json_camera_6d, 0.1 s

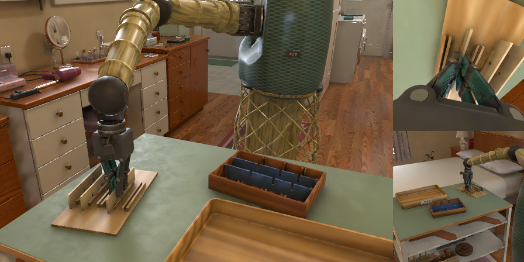R -192 135 855, 1 93 38, -98 -8 21, 3. Camera 500, -1 -92 -38
{"arm": {"position": [-0.192, 0.135, 0.855], "rotation": [-0.221, 0.371, -0.902, -0.975, -0.076, 0.208], "gripper": 0.003}}

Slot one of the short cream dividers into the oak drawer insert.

{"arm": {"position": [-0.193, 0.123, 0.850], "rotation": [-0.220, 0.371, -0.902, -0.975, -0.076, 0.207], "gripper": 0.000}}
